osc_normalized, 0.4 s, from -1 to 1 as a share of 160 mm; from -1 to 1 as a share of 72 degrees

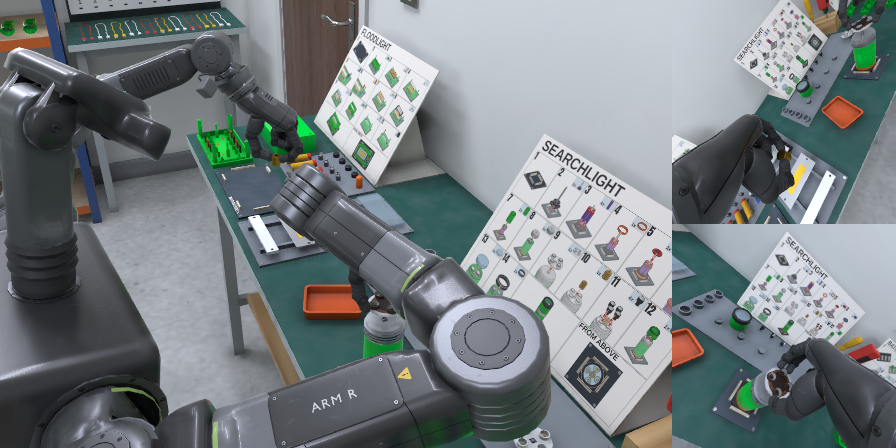R 462 -38 967, 5 -1 -100, 99 -15 5, 43, tips 15 18 124, 24 76 126, 6 76 125, -10 41 59, -21 41 53. L 493 350 1007, 0 0 -100, -77 64 0, 4, tips 16 -34 106, 18 -60 108, 6 -45 63, -11 -43 56, -22 -42 51. Base. Camera 33 -611 1533, 44 72 -53, 85 -52 0

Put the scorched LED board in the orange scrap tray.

[0.072, 0.394, 0.193, 0.002, 0.010, -0.071, 0.40, 0.000, 0.000, 0.000, 0.000, 0.000, 0.000, 0.000, 0.000, 0.000, 0.000, 0.000, 0.000, 0.000, 0.000, 0.000, -0.001, 0.001, 0.000, 0.000, 0.000, 0.000, 1.00, 0.000, 0.000, 0.000, 0.000, 0.000, 0.000, 0.000, 0.000, 0.000, 0.000, 0.000, 0.000, 0.000, 0.000, 0.000, 0.000, 0.000, 0.000]
